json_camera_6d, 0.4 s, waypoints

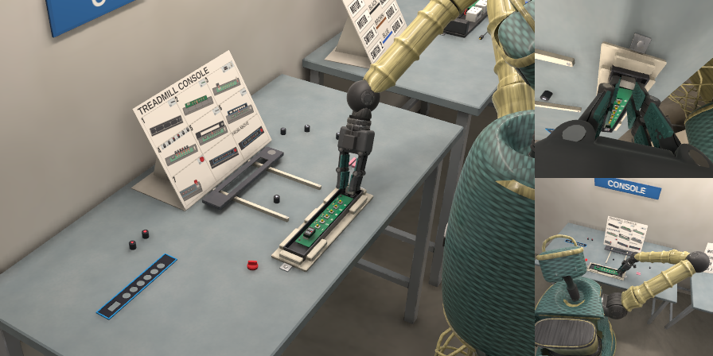R 217 13 1933, -15 98 15, 85 20 -49, 23. Base. Camera 1171, 0 -82 -57
{"arm": {"position": [0.217, 0.013, 1.933], "rotation": [0.513, -0.058, 0.857, 0.846, 0.204, -0.493], "gripper": 0.023}, "base": [0.000, 0.000, 0.000]}

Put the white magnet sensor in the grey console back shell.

{"arm": {"position": [0.215, 0.026, 1.928], "rotation": [0.526, -0.291, 0.799, 0.843, 0.297, -0.447], "gripper": 0.000}, "base": [0.000, 0.000, 0.000]}
